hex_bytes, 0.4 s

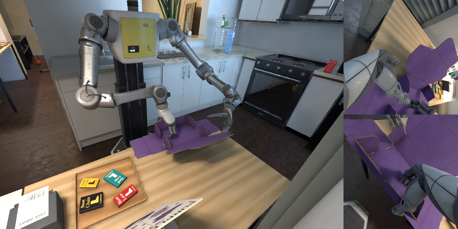R -5 566 734, -21 96 19, 72 28 -63, 80, tips 10 0 133, 25 95 135, 6 97 135, -11 95 131. L 265 513 708, -89 18 -41, -41 -70 59, 104, tips 9 10 133, 25 -112 135, 6 -112 135, -11 -113 131. Base. Camera 1397, 3 53 85, 100 -5 0

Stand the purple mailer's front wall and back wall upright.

7FC80080180080080035A8008008008008008008008008008008008007D68F1A9E7EC90A87C000800800800800800800800800800800800800800800800
